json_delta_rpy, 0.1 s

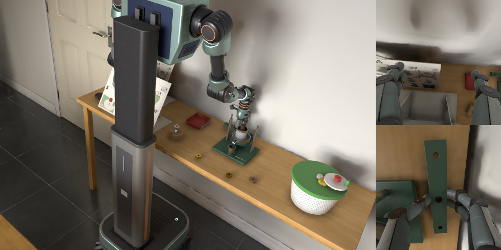R 480 -244 817, 2 0 -100, 100 3 2, 26, tips 0 -21 145, 12 22 146, -12 22 146. L 443 260 1161, 50 2 -87, 5 -100 0, 126, tips 0 75 145, 12 -74 147, -12 -74 147. Base. Camera -1003 -882 1862, 69 46 -55, 60 -79 10

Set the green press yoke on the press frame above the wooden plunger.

{"right": {"position": {"x": -2.7, "y": -12.7, "z": 22.6}, "rotation": {"roll": -1.2, "pitch": -1.9, "yaw": 0.0}, "grip": 0.09}}
